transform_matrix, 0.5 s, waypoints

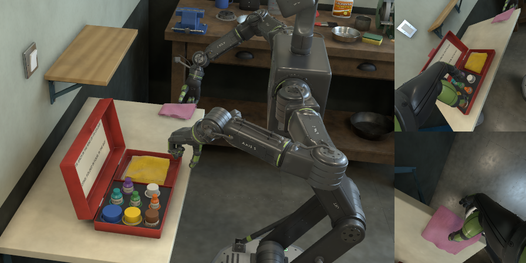R 438 -364 822, 25 89 -39, 4 -41 -91, 86, tips 15 -2 125, 24 100 125, 7 99 125, -10 40 66, -22 39 59. L 338 337 1055, 8 -5 -100, -78 62 -9, 40, tips 15 -19 124, 23 -74 125, 6 -75 125, -10 -40 66, -21 -39 60. Base. Camera 210 1626 1965, 6 -84 -53, -99 -10 5
right matrix: 0.967 0.043 0.250 0.438 -0.211 -0.410 0.887 -0.364 0.140 -0.911 -0.387 0.822; gripper: 0.086; thumb: 0.015 -0.002 0.125; index: 0.024 0.100 0.125; middle: 0.007 0.099 0.125; ring: -0.010 0.040 0.066; little: -0.022 0.039 0.059
left matrix: -0.626 -0.776 0.078 0.338 -0.780 0.624 -0.055 0.337 -0.006 -0.095 -0.995 1.055; gripper: 0.040; thumb: 0.015 -0.019 0.124; index: 0.023 -0.074 0.125; middle: 0.006 -0.075 0.125; ring: -0.010 -0.040 0.066; little: -0.021 -0.039 0.060
base: 0.000 0.000 0.000

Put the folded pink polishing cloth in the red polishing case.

right matrix: 0.960 0.028 0.278 0.436 -0.255 -0.320 0.912 -0.363 0.115 -0.947 -0.300 0.829; gripper: 0.077; thumb: 0.015 0.002 0.124; index: 0.024 0.094 0.126; middle: 0.007 0.092 0.125; ring: -0.010 0.040 0.065; little: -0.021 0.039 0.059
left matrix: -0.626 -0.776 0.077 0.338 -0.780 0.624 -0.055 0.337 -0.006 -0.095 -0.996 1.055; thumb: 0.015 -0.019 0.125; index: 0.023 -0.073 0.125; little: -0.021 -0.039 0.059
